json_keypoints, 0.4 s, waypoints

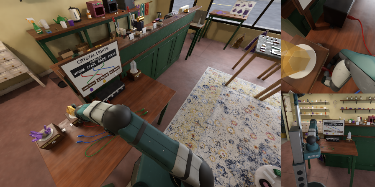R 191 688 852, -41 62 -67, 66 -31 -69, 2, tips 17 33 107, 19 54 109, 7 45 63. Base. Camera 13 192 1577, 60 16 -78, 25 -97 0
{"arm": {"points": [240.6, 614.0, 933.1, 184.2, 691.3, 859.8, 198.6, 684.5, 844.9], "thumb": [17.0, 32.6, 107.3], "index": [18.8, 54.1, 109.0], "middle": [6.7, 44.6, 62.9]}, "base": [0.0, 0.0, 0.000]}

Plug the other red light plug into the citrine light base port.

{"arm": {"points": [237.9, 609.9, 933.2, 182.2, 686.8, 859.2, 195.3, 680.5, 845.5], "thumb": [19.4, 43.6, 99.3], "index": [22.8, 36.0, 94.0], "middle": [6.6, 44.6, 62.8]}}
